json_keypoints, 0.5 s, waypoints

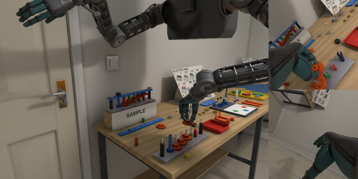R 744 -135 534, 53 -72 -44, 75 64 -15, 96, tips 15 -12 123, 21 106 124, 4 106 125, -13 107 122. L 217 118 112, 1 0 -100, 30 95 0, 20, tips 15 -29 124, 25 -65 126, 6 -63 124, -10 -43 56. Base. Camera 923 579 451, -62 -75 -23, -77 64 -2
{"right": {"points": [680.9, -48.2, 587.4, 700.8, -172.3, 542.8, 788.0, -97.7, 525.5], "thumb": [15.0, -12.0, 123.1], "index": [21.1, 105.6, 124.2], "middle": [3.9, 106.3, 125.3], "ring": [-12.5, 106.7, 121.6]}, "left": {"points": [216.0, 118.3, 232.4, 223.4, 137.2, 112.4, 211.3, 98.7, 112.4], "thumb": [15.1, -29.0, 124.0], "index": [24.6, -65.3, 125.9], "middle": [6.0, -63.4, 124.4], "ring": [-10.2, -42.8, 55.9]}, "base": [0.0, 0.0, 0.000]}

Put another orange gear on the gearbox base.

{"right": {"points": [681.0, -48.2, 587.3, 700.9, -172.3, 542.8, 788.2, -97.8, 525.3]}, "left": {"points": [211.8, 129.7, 225.1, 216.7, 141.4, 105.1, 208.1, 117.5, 105.1], "thumb": [16.9, -38.6, 121.4], "index": [23.2, -57.3, 123.9], "middle": [6.0, -61.9, 123.8], "ring": [-10.2, -42.8, 55.8]}}
